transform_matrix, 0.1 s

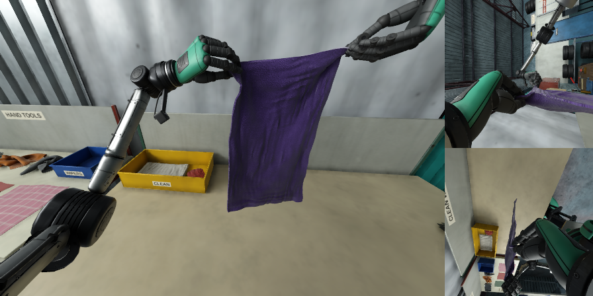R 532 -238 1436, 40 82 -40, -25 -32 -91, 0, tips 14 41 124, 23 50 126, 3 50 126, -13 47 122, -28 49 110. L 519 18 1397, 44 -89 -12, 69 42 -60, 0, tips 14 -36 125, 19 -53 126, 4 -50 126, -12 -47 122, -28 -49 110. Base. Head 6 24. Camera 120 9 1396, 88 9 -46, 10 -100 -1
right matrix: 0.881 -0.251 0.401 0.532 -0.466 -0.319 0.825 -0.238 -0.079 -0.914 -0.398 1.436; gripper: 0.000; thumb: 0.014 0.041 0.124; index: 0.023 0.050 0.126; middle: 0.003 0.050 0.126; ring: -0.013 0.047 0.122; little: -0.028 0.049 0.110
left matrix: -0.580 0.686 0.440 0.519 -0.182 0.418 -0.890 0.018 -0.794 -0.596 -0.118 1.397; gripper: 0.000; thumb: 0.014 -0.036 0.125; index: 0.019 -0.053 0.126; middle: 0.004 -0.050 0.126; ring: -0.012 -0.047 0.122; little: -0.028 -0.049 0.110
base: 0.000 0.000 0.000
head: 0.098 0.421

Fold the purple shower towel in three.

right matrix: 0.858 -0.278 0.431 0.534 -0.497 -0.244 0.832 -0.244 -0.126 -0.929 -0.348 1.433; thumb: 0.017 0.062 0.116; index: 0.020 0.037 0.120; middle: 0.004 0.045 0.123; little: -0.027 0.050 0.110
left matrix: -0.594 0.675 0.438 0.523 -0.176 0.422 -0.889 0.015 -0.785 -0.606 -0.132 1.409; thumb: 0.017 -0.060 0.115; index: 0.019 -0.038 0.120; middle: 0.004 -0.043 0.122
